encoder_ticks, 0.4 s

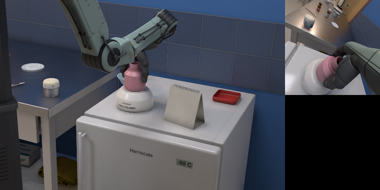R joints -25 21 83 37 -97 -77, 497 329 129, 1 0 -100, -33 94 0, 74, tips 19 10 149, 31 103 150, 8 103 150, -13 52 68. Torso joints 816. Base. Camera -297 -1174 731, 45 81 -37, 88 -47 3
1765,2289,2987,2468,940,1167,74,19,10,149,31,103,150,8,103,150,-13,52,68,816,0,0,2048

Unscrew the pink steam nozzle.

1736,2415,2783,2449,784,830,60,23,53,141,29,82,148,8,81,146,-13,51,68,816,0,0,2048
